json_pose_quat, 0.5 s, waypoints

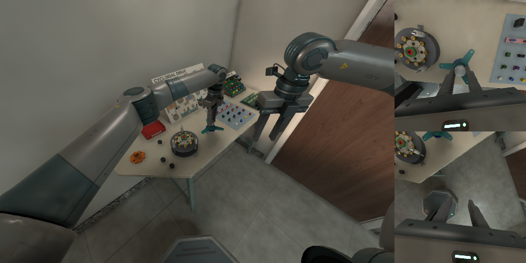R 439 -265 1008, 0 0 -100, 0 -100 0, 50. L 693 -125 870, -1 1 -100, 80 -61 -1, 32. Base. Camera 138 -9 1347, 71 -5 -70, -7 -100 0
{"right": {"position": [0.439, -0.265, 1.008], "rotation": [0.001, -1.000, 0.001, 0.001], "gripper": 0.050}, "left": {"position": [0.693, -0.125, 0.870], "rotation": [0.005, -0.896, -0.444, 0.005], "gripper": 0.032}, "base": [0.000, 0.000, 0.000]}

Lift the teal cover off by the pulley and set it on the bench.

{"right": {"position": [0.439, -0.263, 1.008]}, "left": {"position": [0.697, -0.129, 0.838], "rotation": [0.001, -0.896, -0.444, 0.001], "gripper": 0.000}}
